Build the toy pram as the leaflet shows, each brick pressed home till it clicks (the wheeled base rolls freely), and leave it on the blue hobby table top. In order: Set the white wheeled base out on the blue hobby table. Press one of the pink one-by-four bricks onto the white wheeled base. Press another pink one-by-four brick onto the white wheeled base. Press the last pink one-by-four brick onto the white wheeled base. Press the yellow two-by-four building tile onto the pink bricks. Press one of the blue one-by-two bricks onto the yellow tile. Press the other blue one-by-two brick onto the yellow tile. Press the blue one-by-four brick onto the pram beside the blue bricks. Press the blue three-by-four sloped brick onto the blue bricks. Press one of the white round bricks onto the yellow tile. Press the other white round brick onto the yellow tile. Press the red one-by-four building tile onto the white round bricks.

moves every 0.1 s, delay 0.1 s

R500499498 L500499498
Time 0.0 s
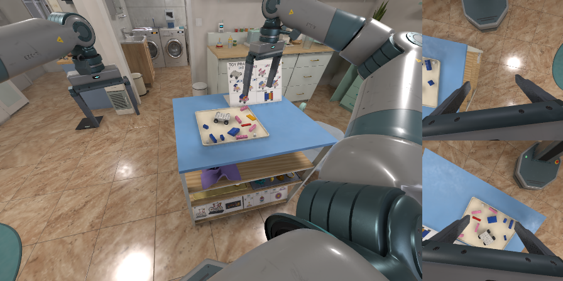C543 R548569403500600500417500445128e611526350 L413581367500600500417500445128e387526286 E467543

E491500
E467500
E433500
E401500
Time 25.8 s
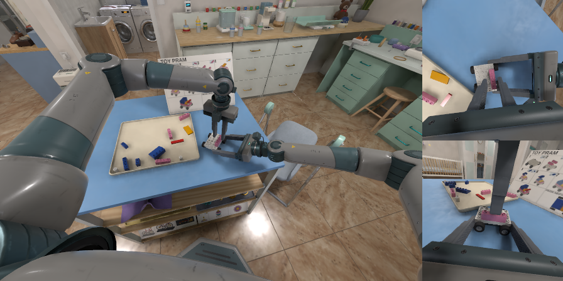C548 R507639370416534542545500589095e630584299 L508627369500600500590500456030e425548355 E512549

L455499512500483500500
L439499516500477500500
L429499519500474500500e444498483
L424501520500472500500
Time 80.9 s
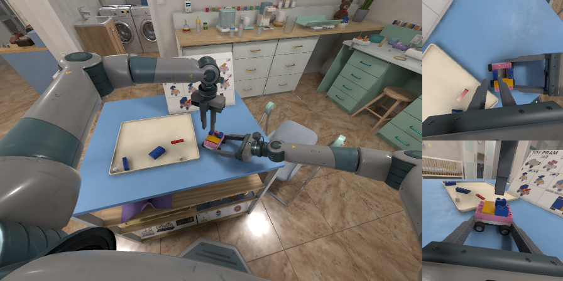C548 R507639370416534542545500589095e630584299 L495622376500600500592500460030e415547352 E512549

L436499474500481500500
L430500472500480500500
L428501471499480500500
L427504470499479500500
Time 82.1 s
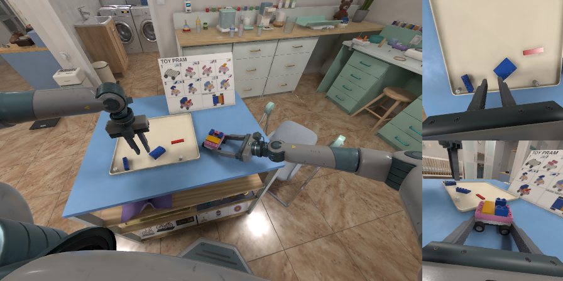C548 R508639370416534542545500589095e631584299 L423630348501600501595499530030e353551308 E512549

L449505478499485501500
L466502485500490501500
L480500491500494501500
L491499496
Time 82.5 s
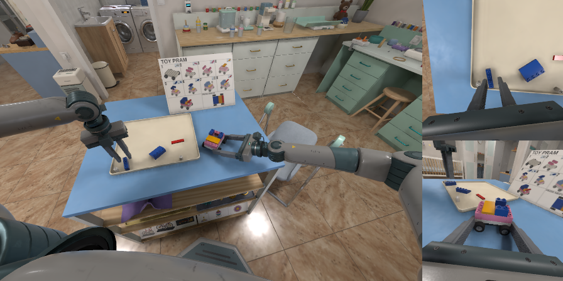C548 R508639370416534542545500589095e631584299 L407632342501600500589499546030e343552288 E512549

hold
hold
hold
hold
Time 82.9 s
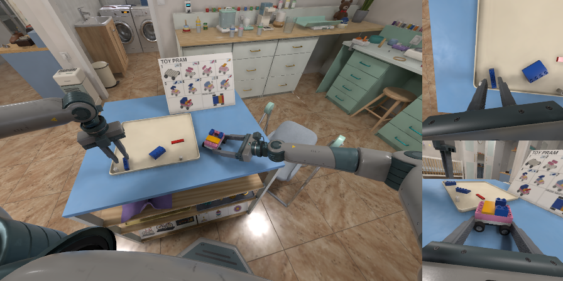C548 R508639370416534542545500589095e631584299 L405632341500600500588500547030e342552286 E512549

hold
L501499499
L502499499
hold
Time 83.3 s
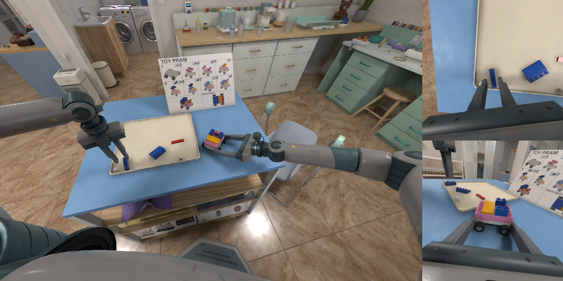C548 R508639370416534542545500589095e631584299 L405632341500600500588500547030e342552286 E512549

hold
hold
L501502499
L501507499
L500516499
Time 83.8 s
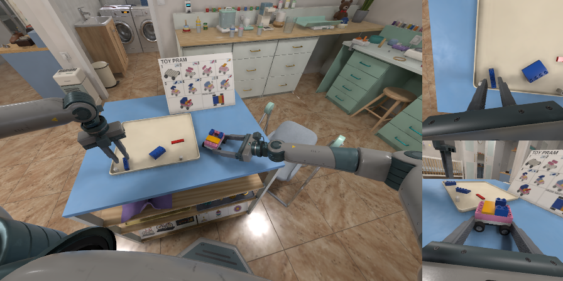C548 R508639370416534542545500589095e631584299 L406632341500600500588500547030e342552286 E512549

L500522499
L501521499
L501516499
hold
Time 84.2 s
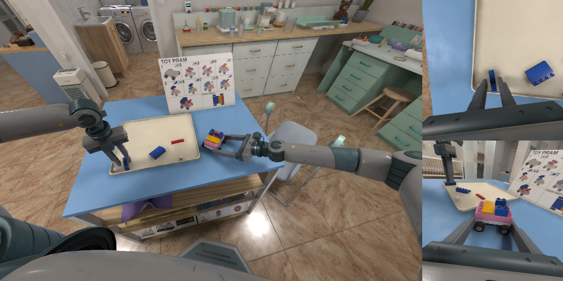C548 R508639370416534542545500589095e631584299 L405639341500600500588500547030e342553287 E512549

L501503499500500500470
hold
hold
hold
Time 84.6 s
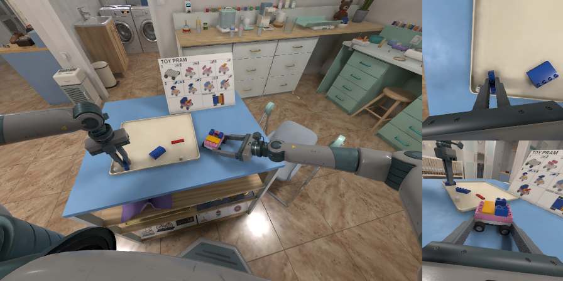C548 R508639370416534542545500589095e631584299 L406641341500600500588500547015e342554288 E512549

L500498499
L500494499
L500488499
L501478499
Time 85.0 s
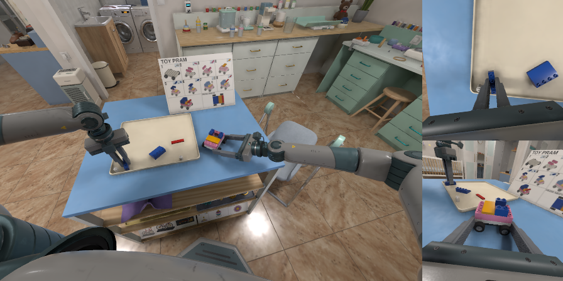C548 R508639370416534542545500589095e631584299 L405640341500600500588500547015e342554288 E512549

L501472499
L503476500
L506484502500499500500
L517492505500497500500
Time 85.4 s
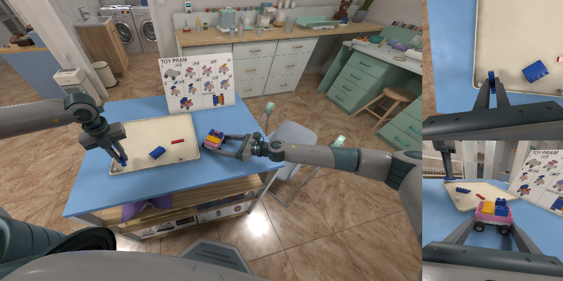C548 R508639370416534542545500589095e631584299 L406632341500600500588500547015e342553287 E512549

L529495511500495500500
L546494517500492500500e523496551
L559492522500490500500e534495563
L568488525501489500500e542492568
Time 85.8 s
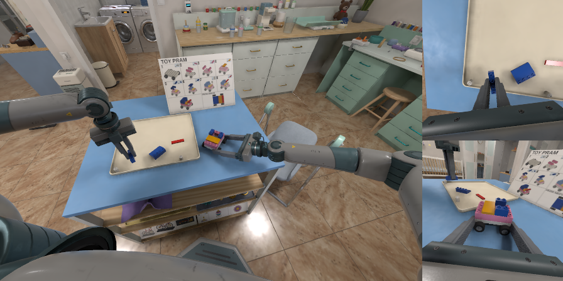C548 R508639370416534542545500589095e631584299 L417630346500600500585500553015e346552296 E512549

L572486526501488500500e549492569
L574484527501488500500
L574483527500487499500
L574483527500487499500
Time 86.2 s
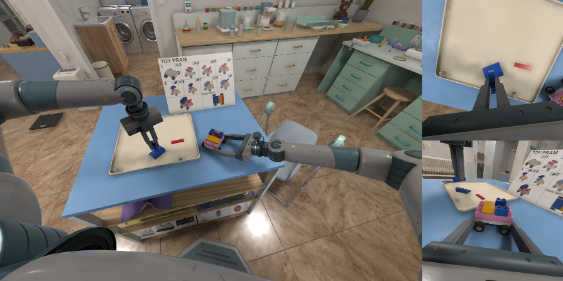C548 R508639370416534542545500589095e631584299 L441626355499600500576500564015e361549319 E512549

L573484527500487499500
L574486527501488500500e567493548
L574489527501488500500e570491543
L574493527501488500500
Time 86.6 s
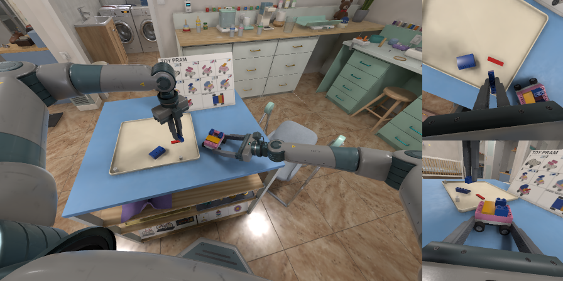C548 R508639370416534542545500589095e631584299 L466621365500600499566501575015e383547338 E512549

L573496527501487499500
L572498527501487499500
L569499526501488499500
L561500522501490499500
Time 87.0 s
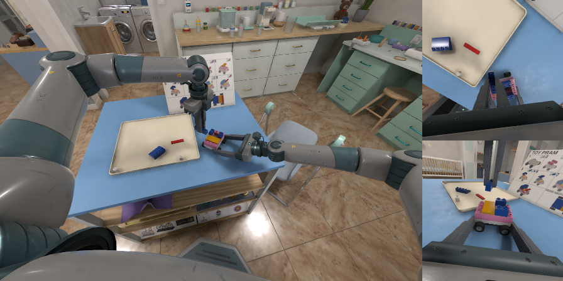C548 R507639370416534542545500589095e630584299 L491620375500600499553501585015e407545350 E512549

L549502518501492500500
L532505512502495500500
L517508507501497499500
L506506503501498499500
